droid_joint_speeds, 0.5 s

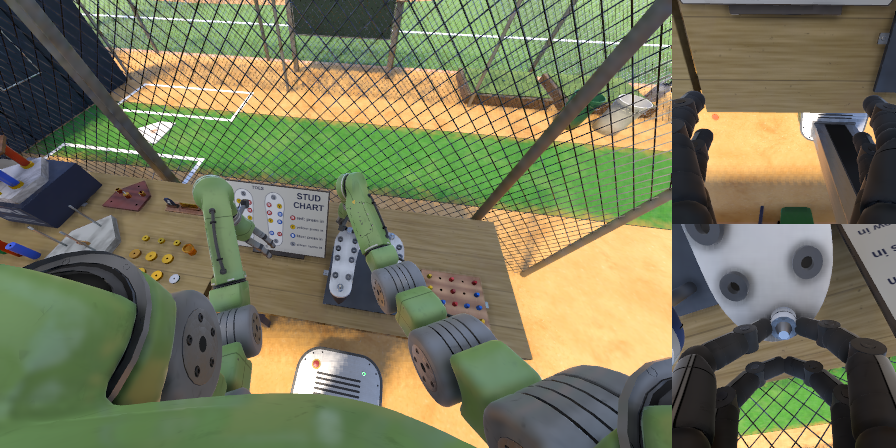R joints -27 32 14 53 138 112 95, 598 40 193, 13 -3 -99, 26 97 0, 16, tips 18 -16 146, 18 16 146, -18 5 142, -18 -5 142. L joints 26 -31 77 70 67 -156 131, 397 352 286, 0 0 -100, 0 -100 0, 126, tips 18 74 147, 18 -74 147, -18 -74 147, -18 74 147. Torso joints 826. Base. Camera 105 14 921, 56 10 -83, 18 -98 0

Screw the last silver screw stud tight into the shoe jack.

[-0.02, 0.23, -0.19, -0.13, -0.22, 0.26, 1.88, 0.87, 0.000, -0.044, 0.019, 0.000, 0.064, 0.033, 0.000, 0.040, 0.023, 0.000, -0.041, 0.023, 0.00, 0.00, 0.00, 0.00, 0.00, 0.00, 0.00, 0.00, 0.000, 0.000, 0.000, 0.000, 0.000, 0.000, 0.000, 0.000, 0.000, 0.000, 0.000, 0.000, 0.000, 0.000, 0.000, 0.000]
